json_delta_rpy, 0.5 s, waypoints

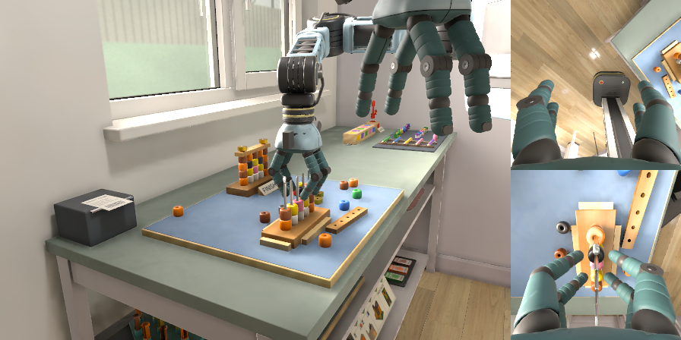R 440 -171 97, 0 0 -100, -70 71 0, 33, tips 19 -24 131, 19 25 131, -19 20 130, -19 -20 130. L 446 185 289, 0 0 -100, 0 -100 0, 112, tips 19 66 131, 19 -66 131, -19 -66 131, -19 66 131. Base. Camera 684 526 337, -21 -94 -26, -97 23 -4

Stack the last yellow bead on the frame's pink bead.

{"right": {"position": {"x": -2.7, "y": -8.7, "z": 45.2}, "rotation": {"roll": 1.0, "pitch": -1.3, "yaw": 0.3}, "thumb": {"thumb_x": 0.0, "thumb_y": -0.8, "thumb_z": -0.1}, "index": {"index_x": 0.0, "index_y": -0.4, "index_z": -0.1}, "middle": {"middle_x": 0.0, "middle_y": 4.5, "middle_z": 0.7}, "ring": {"ring_x": 0.0, "ring_y": -4.5, "ring_z": 0.8}}, "left": {"position": {"x": -0.1, "y": -0.2, "z": 0.0}}}
